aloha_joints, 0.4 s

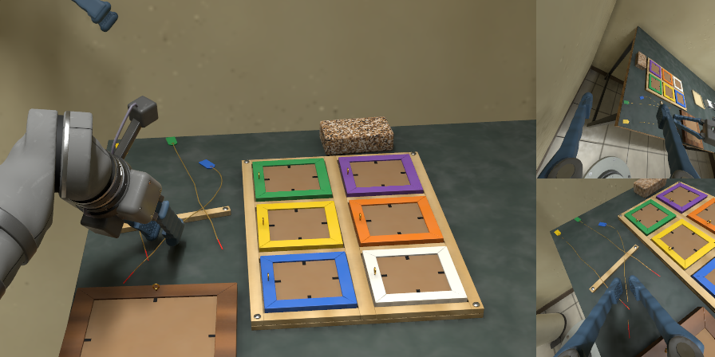R joints 26 25 -38 107 63 -81 19, 565 -44 829, 45 50 -74, 74 -67 0, 13. L joints 9 49 4 115 -135 80 -4, 568 344 970, 66 -42 -62, -17 -89 42, 124. Camera 426 -956 1413, 25 83 -49, 95 -30 -3
[0.154, 0.853, 0.077, 2.015, -2.359, 1.394, -0.065, 1.00, 0.452, 0.435, -0.657, 1.872, 1.102, -1.417, 0.338, 0.11]

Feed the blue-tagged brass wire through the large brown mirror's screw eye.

[0.154, 0.853, 0.077, 2.015, -2.359, 1.394, -0.065, 1.00, 0.438, 0.432, -0.660, 1.855, 1.083, -1.388, 0.317, 0.11]
